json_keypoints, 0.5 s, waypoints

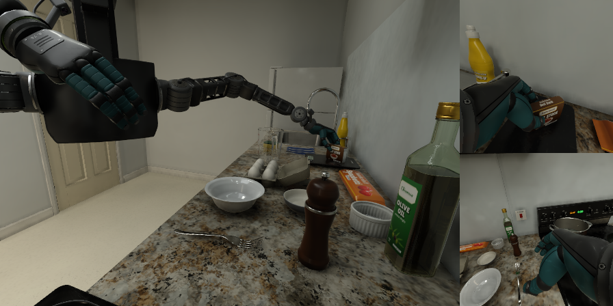R 510 15 267, -10 60 -79, 97 24 6, 70, tips 15 4 125, 21 89 126, 4 89 125, -13 90 122. L 310 882 71, 60 -9 -79, -22 -97 -5, 20, tips 16 -29 124, 21 -65 125, 4 -63 125, -13 -62 122. Base. Camera 890 -20 293, -83 50 -26, 51 86 2
{"right": {"points": [521.7, -57.2, 361.9, 465.9, 4.7, 264.5, 553.3, 26.0, 269.6], "thumb": [14.9, 4.1, 124.5], "index": [21.2, 89.0, 125.5], "middle": [3.7, 89.2, 125.3], "ring": [-12.5, 89.8, 121.9]}, "left": {"points": [238.0, 893.1, 166.4, 305.6, 862.2, 70.1, 314.5, 901.3, 72.1], "thumb": [16.2, -29.2, 124.1], "index": [20.7, -65.3, 125.1], "middle": [4.0, -63.4, 124.7], "ring": [-12.6, -61.6, 121.7]}, "base": [0.0, 0.0, 0.000]}

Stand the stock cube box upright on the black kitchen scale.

{"right": {"points": [520.7, -57.8, 362.6, 465.7, 4.4, 265.2, 552.8, 25.0, 270.3], "thumb": [15.1, 4.7, 124.4], "middle": [3.7, 89.4, 125.3], "ring": [-12.5, 89.9, 121.9]}, "left": {"points": [238.7, 893.2, 164.4, 302.4, 849.2, 67.2, 317.8, 911.8, 70.3], "thumb": [15.3, -16.8, 124.2], "index": [20.7, -76.4, 125.1], "middle": [3.7, -76.9, 124.9], "ring": [-12.2, -75.9, 121.7]}, "base": [-0.3, 0.3, 0.000]}
